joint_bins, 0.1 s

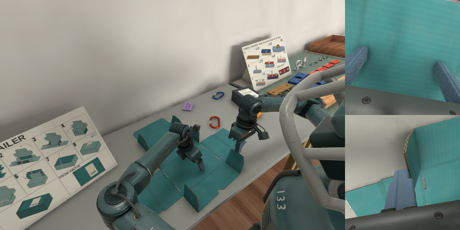R joints 77 50 -66 126 94 -100 74, 354 -155 71, 0 13 -99, -2 99 13, 0. L joints 92 21 -95 91 -82 71 -22, 469 -9 17, 0 -28 -96, -100 0 0, 100. Torso joints 254. Base. Camera 81 313 633, 69 -43 -59, -59 -80 -10

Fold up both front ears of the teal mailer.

126 125 128 128 126 132 131 3 128 128 128 128 128 128 128 233 128 128 128 128
